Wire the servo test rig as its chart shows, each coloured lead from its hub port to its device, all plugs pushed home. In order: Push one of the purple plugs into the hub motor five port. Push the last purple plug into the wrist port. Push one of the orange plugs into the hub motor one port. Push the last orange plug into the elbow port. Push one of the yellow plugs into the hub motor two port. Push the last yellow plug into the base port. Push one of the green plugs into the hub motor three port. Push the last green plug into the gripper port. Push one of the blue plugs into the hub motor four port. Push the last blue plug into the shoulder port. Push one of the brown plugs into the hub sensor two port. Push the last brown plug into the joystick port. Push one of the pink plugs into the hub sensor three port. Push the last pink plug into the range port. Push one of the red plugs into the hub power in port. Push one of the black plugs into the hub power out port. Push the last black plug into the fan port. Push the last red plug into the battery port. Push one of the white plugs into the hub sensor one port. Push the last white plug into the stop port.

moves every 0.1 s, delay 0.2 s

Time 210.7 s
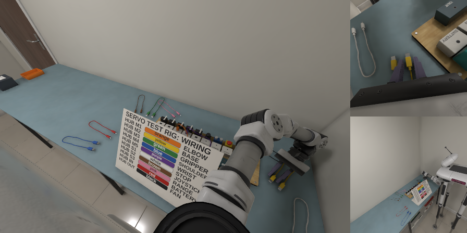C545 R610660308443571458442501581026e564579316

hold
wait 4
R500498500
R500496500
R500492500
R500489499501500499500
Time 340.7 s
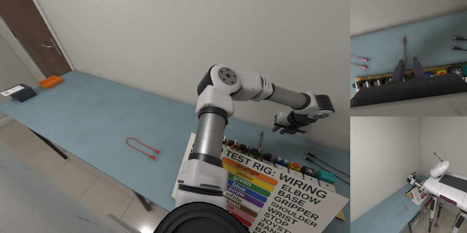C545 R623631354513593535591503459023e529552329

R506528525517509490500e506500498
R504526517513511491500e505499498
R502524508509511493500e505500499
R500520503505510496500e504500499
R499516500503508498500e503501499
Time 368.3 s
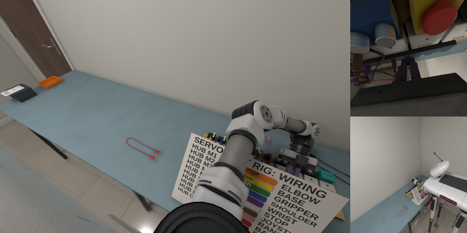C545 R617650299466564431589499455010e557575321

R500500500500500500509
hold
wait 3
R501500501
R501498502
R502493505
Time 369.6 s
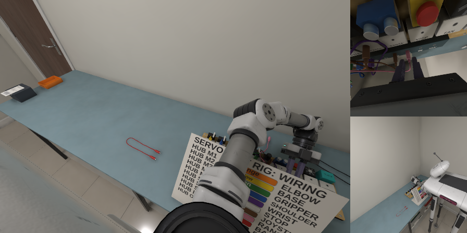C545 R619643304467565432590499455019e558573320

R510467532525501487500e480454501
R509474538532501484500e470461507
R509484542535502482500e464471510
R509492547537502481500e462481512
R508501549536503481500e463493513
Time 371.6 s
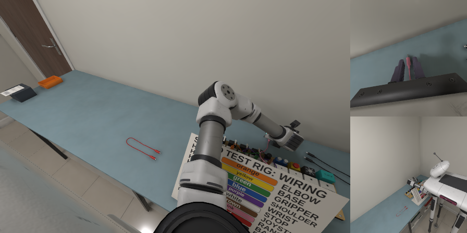C545 R633651360539571559583499445022e532565332

R499504501498501502500
R499508502497501503500
R499513504496502504500
R500515505495502503500
R500515506496502503500
R501513504
R502509502
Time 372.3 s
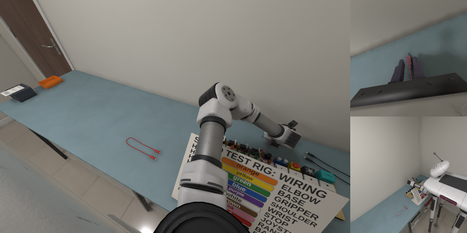C545 R633656361537575554582500443022e532567332

R502505501
hold
hold
R500500501500500500477
hold
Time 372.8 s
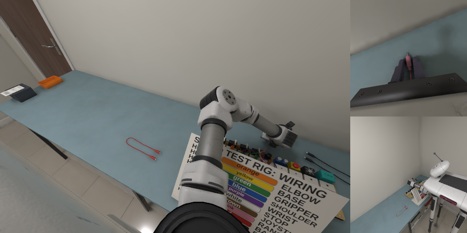C545 R633660363537577552582500442022e534570332

hold
hold
hold
hold
hold
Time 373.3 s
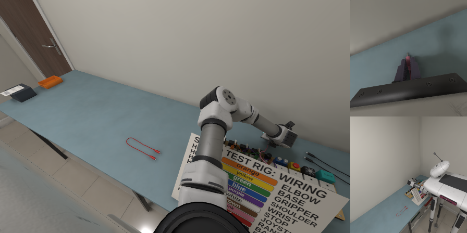C545 R633660363537577552582500442011e534570332

hold
R500497499498499501500
R500492499496498502500e504491498
R501483499493497505500e506484496
R500475498489496507500e507480495
R500464495483493510500e507481494
R499454492478491512500
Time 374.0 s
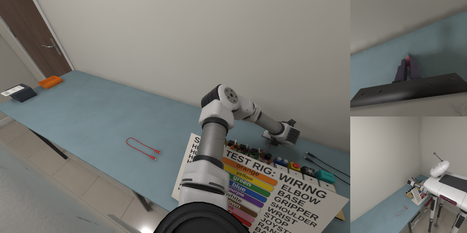C545 R633657363533580549583500444010e535567331

R499448487474490513500
R497445483473489513500
R495446475472488512500
R494449468473487511500
R494458465476487510500
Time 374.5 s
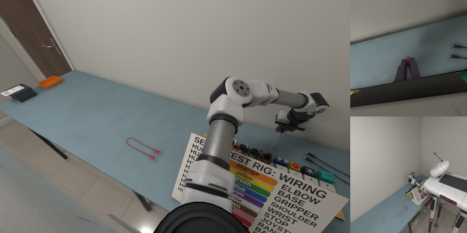C545 R633635358510598519590499457010e540559327

R494467467480488508500
R495478474486491505500
R496486482491494503500
R498494491495497502500
R499498497
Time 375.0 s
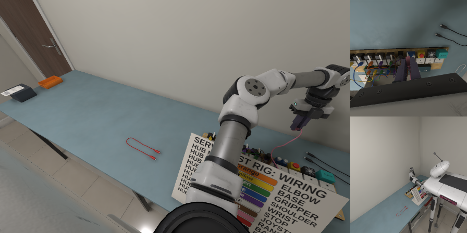C545 R630615343496598482597499476010e547557324

hold
hold
hold
hold
hold
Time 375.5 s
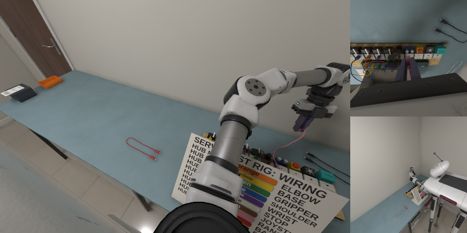C545 R629613340495597478598500478010e547557324

R500502499499500500500
R499509493496501501500e502501499
R497519485492502503500e503503498
R494528477488502505500e507505498
R492535471483501505500e508508498
R490538468480500505500e509510498
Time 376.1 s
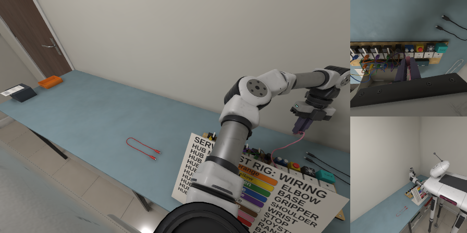C545 R629617338493596473597501477010e548557323

R489538468480498505500e509510498
R490534471481496504500e509509498
R491530476482495503500e508509497
R493524483485494502500e507509498
R495517488489494502500e505507499
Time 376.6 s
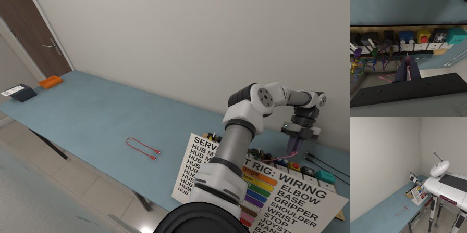C545 R624635322486582445597502478010e552562322

R497510493494496501500e502502499
Re501501500
R500501499
R500500500500500500500
hold
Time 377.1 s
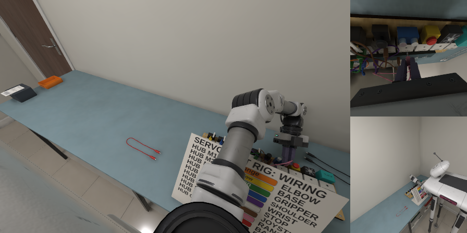C545 R622643317488571431599501485010e554564322

hold
R500504500498500500500
R499508500497500499500
R499509500e499513504
R499506500e497509504
R500504500e498508503
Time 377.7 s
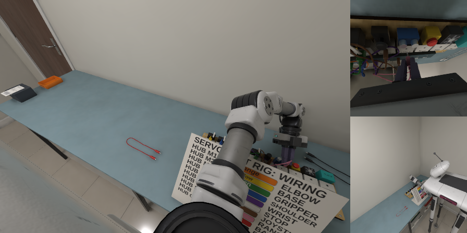C545 R622644317489570429599501485010e554567322

R500505500e497508503
R500505500e499509503
R500505500e498509503
R500505499e498507502
R500506500500500500500e498508502
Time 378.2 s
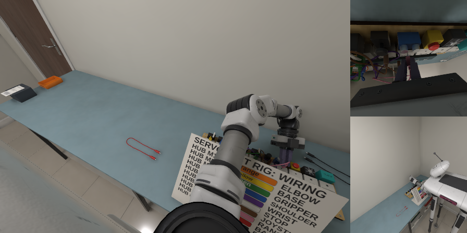C545 R621647317489569429599500485010e553571324

R500508500e498508501
R500509500501500500500e499509502
R500509499
R500510499
R500512500
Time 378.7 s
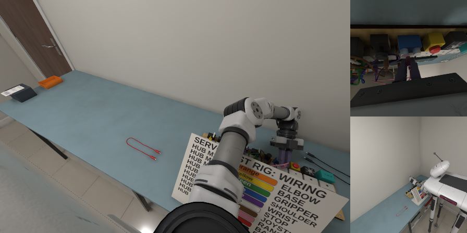C545 R622649317489569429599500484010e552575324

R500513500
hold
hold
R500506500
R500503500
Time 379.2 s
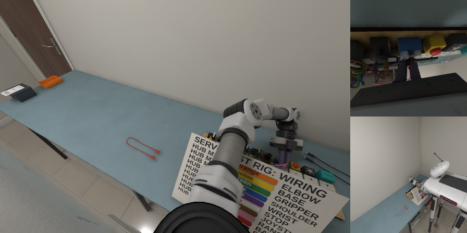C545 R622650317489569428599500485010e552576325

R500501500
R500500500500500500500
R500503500
R500506500
R500504500
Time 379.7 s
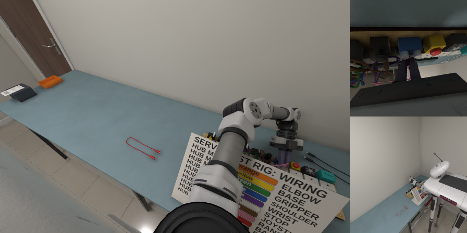C545 R621650317489569429599500485010e551575325

R500502500
hold
hold
R500500500500500500500
hold
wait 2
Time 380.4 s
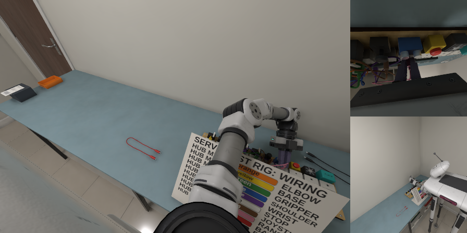C545 R621650317489569428599500485010e552576325

R500500500500500500510
R500500500500500500509
hold
hold
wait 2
R500500501
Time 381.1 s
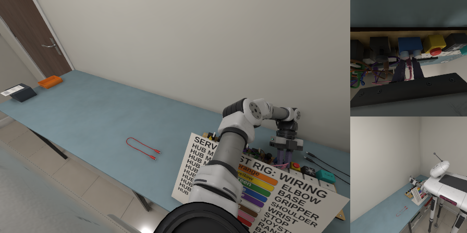C545 R621650317489569428599500485019e551575325

R500498503
R501493505
R502484509
R502474512502500500500
R501466516505501499500
R500460518511502498504
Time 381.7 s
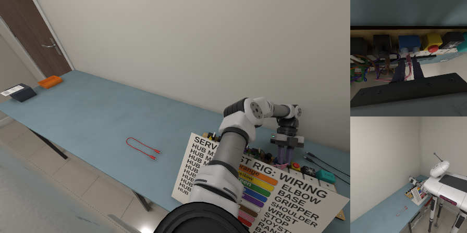C545 R622645320489569429599500485019e552575324

R498458520518504496500
R494459520523507495500e477452500
R486463521526510493500e466457504
R477468523526513492500e455467508
R466472525522518491500e446480512
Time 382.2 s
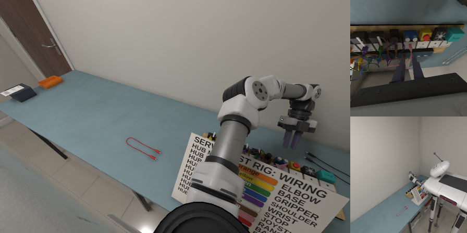C545 R620626329489586451597499477021e547557324

R458475525517521491500e440494515
R451478526513523492500e436503514
R447479526510524492500e435506510
R445480527509525493500e436501503
R445480526509525493500e437496497
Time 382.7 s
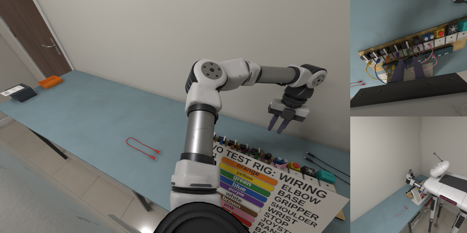C545 R601613341495599485584496446023e520549330

R446480525509525493500e438496492
R445483523508524492500e437499488
R444488520507523492500e436504484
R442494516505521492500e435512481
R442500513504520491500
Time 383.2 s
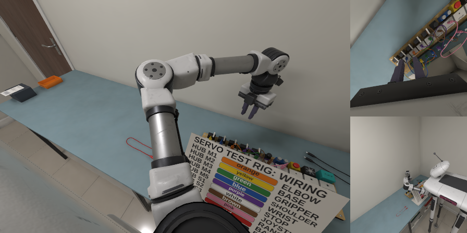C545 R574603354506600501553497415023e488548328

R441504510502519491500
R440506508501519491500
R439507507501518491500e448524468
R439508507501518491500
R439507507501519491500
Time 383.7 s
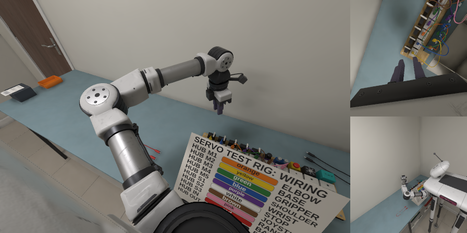C545 R544603360523597502521497402023e456558317

R439508506501519491500
R440510504501518491500
R443513500500517491500
R446519495499517491500
R450526489498516491500
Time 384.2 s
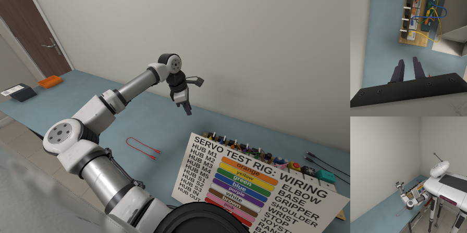C545 R514607363538592495490498401023e436573301

R453533484498514492500
R455537479497513492500
R457539477497513492500
R460540476496512491500e492523475
R465541477496511492500e493513478
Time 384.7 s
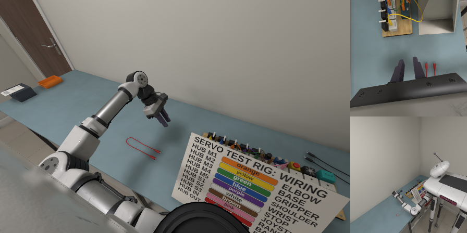C545 R489622356549585481465499406023e428589288

R472543479496508492500e496514483
R482542482496506492500
R491539486496503492500
R498532490496502493500
R501522494497501496500
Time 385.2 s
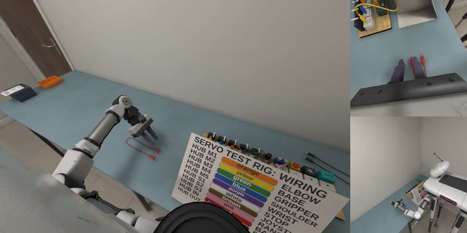C545 R475643346557575468451500413023e425600277

R501513496498500498500
R500506498
R500503499
hold
hold
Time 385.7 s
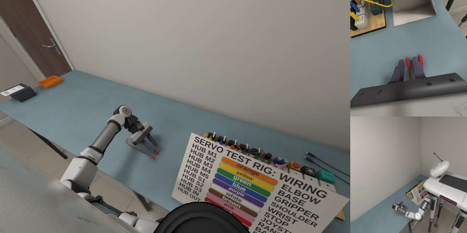C545 R475651343561570464450499413023e427607275

hold
R500503502
R500506503
R502511503500500499500
R504514502
R505515501
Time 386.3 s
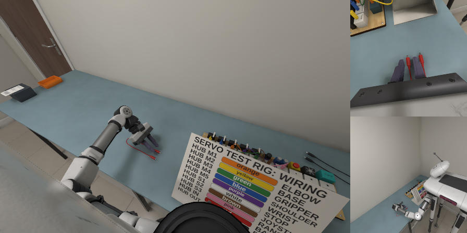C545 R476653344561570464450499413023e427608276

R505512499
R503508499
R502504499
R500502500
R500502500500500500477
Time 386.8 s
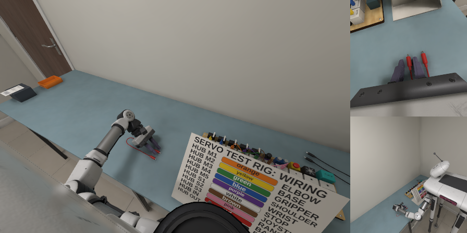C545 R478659344562570464450500413023e428611276

hold
hold
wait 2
R500501498500501501500
hold
hold
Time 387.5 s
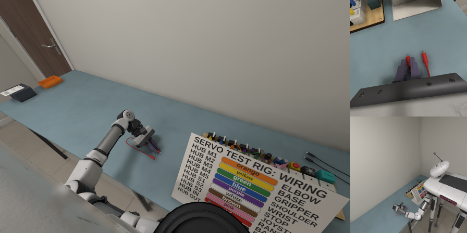C545 R478659344562570465451501413011e428611276

R500501500
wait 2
R500499500
R500497500
R500492500501501502500
R501487501502502503500
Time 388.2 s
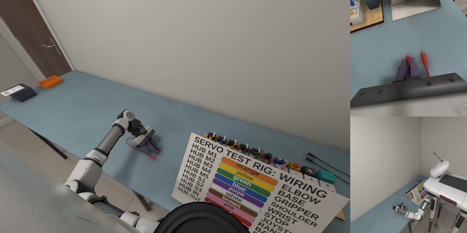C545 R478659344562570464450500414010e428611276

R502481502504504504500
R503477503506505506500
R503472504508507508500
R504468505509509509500
R506462507510510511500
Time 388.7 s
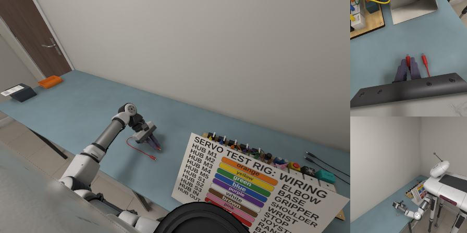C545 R479650345554577466445502417010e427606277

R508458509512511512500e498463514
R510453512514513512500e499445516
R512450515515515513500e502442517
R514446519517516514500
R516444522518517513500
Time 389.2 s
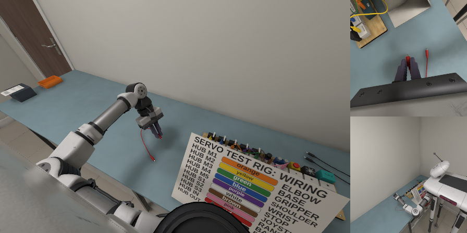C545 R482630349531592475429505430010e425588282

R518444524518518513500
R521445526518518512500
R525448528518517511500
R527450531517516509500
R531454533515516507500
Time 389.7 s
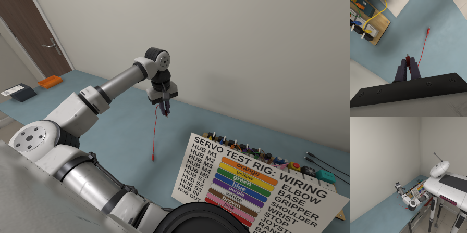C545 R491602361505600500410505456010e431565292

R534456535514515506500
R537459536513514504500
R539461536512513503500
R542465534510511503500e535488528
R545469531509510503500
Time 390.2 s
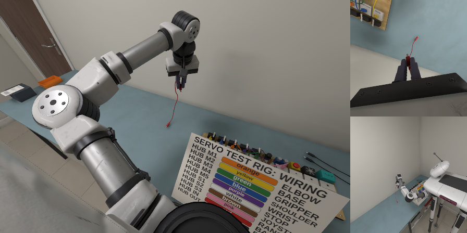C545 R508580377498597524402503482010e444551304

R548474526508508502500
R549477521507507501500
R552482515506506500500
R554485511504505500500
R556488505503503500500
